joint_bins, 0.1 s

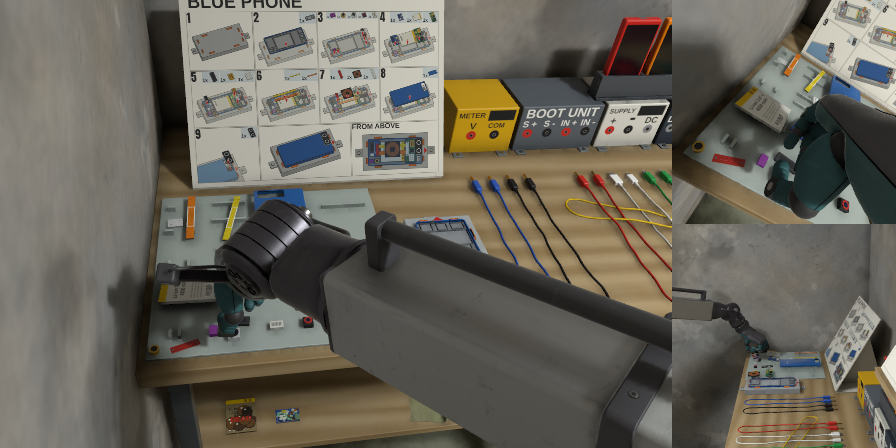R joints 28 77 181 -18 -46 52, 706 -374 31, 15 13 -98, 40 -92 -6, 2, tips 18 33 104, 18 63 105, 6 37 87, -9 31 78, -19 32 70. Torso joints 680. Base. Camera 487 56 588, 15 -74 -65, -97 -25 6

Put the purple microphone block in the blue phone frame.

127 127 130 127 129 130 7 128 128 128 128 128 128 128 128 128 128 128 128 128 128 128 128 128 128 128
